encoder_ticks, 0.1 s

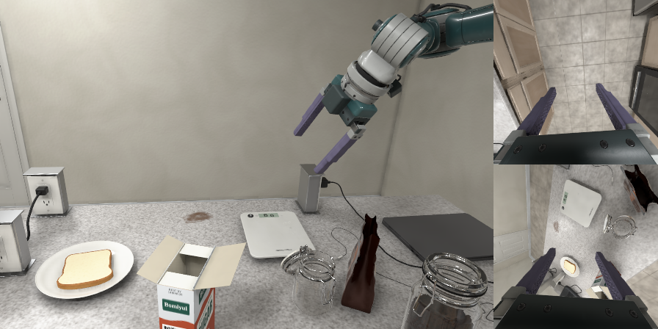R joints 8 82 -21 136 43 -95 29, 286 -390 329, 31 -45 -83, -24 81 -53, 80. L joints 60 46 -59 75 68 -92 22, 397 295 267, 0 0 -100, 0 100 0, 80. Torso joints 868. Camera 501 172 516, -16 -92 -36, -99 15 4
2144,2982,1810,3596,2540,963,2375,80,2729,2576,1378,2900,2825,997,2303,80,868

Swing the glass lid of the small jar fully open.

done
